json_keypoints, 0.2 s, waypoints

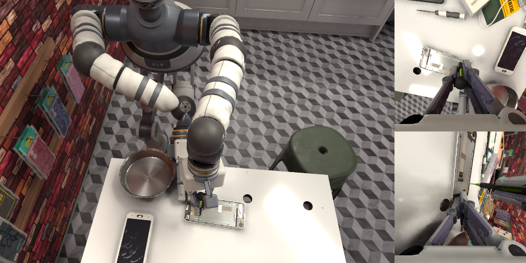R 579 156 23, 82 11 -55, 55 8 83, 0. L 628 195 91, 15 0 -99, 27 -96 4, 10. Camera 891 196 745, -59 -3 -81, -8 100 2
{"right": {"points": [480.3, 142.3, 90.0, 573.7, 155.1, 15.0, 584.7, 156.7, 31.7]}, "left": {"points": [609.4, 195.4, 209.4, 631.7, 180.6, 91.4, 623.4, 209.7, 90.1]}}

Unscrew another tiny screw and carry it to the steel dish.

{"right": {"points": [480.9, 142.6, 87.8, 573.7, 155.1, 12.1, 584.8, 156.7, 28.6]}, "left": {"points": [610.4, 195.9, 206.7, 629.3, 185.1, 88.2, 628.0, 205.3, 87.9]}}
